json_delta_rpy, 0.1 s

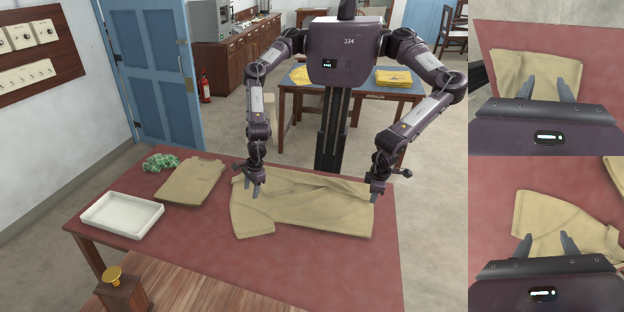R 612 -235 153, 8 -12 -99, -59 -80 5, 58. L 467 232 152, -20 0 -98, 98 3 -20, 45. Base. Camera 1441 125 932, -74 -38 -55, -41 91 -7

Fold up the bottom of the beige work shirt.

{"right": {"position": {"x": 11.1, "y": -1.0, "z": 6.1}, "rotation": {"roll": -0.2, "pitch": -1.0, "yaw": 3.6}, "grip": 0.54}, "left": {"position": {"x": 8.2, "y": 0.1, "z": 6.5}, "rotation": {"roll": -0.2, "pitch": -1.0, "yaw": 0.0}}}
